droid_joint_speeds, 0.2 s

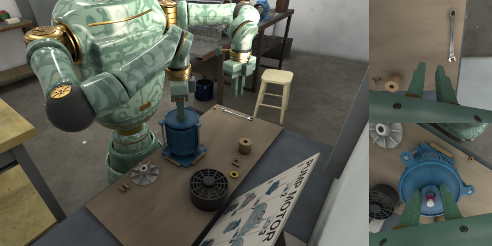R joints 91 24 -77 115 132 -127 93, 404 -63 170, 0 0 -100, -66 75 0, 31. L joints 97 44 -87 113 125 -112 90, 458 180 153, 0 0 -100, 25 97 0, 17. Torso joints 284. Base. Camera 802 -494 553, -54 60 -58, 77 64 -5

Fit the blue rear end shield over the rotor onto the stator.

[-0.08, 0.00, -0.01, -0.02, -0.10, 0.02, -0.04, 0.80, 0.00, 0.00, 0.00, -0.01, 0.00, 0.00, 0.00, 0.84, 0.000, 0.000, 0.000, 0.00]
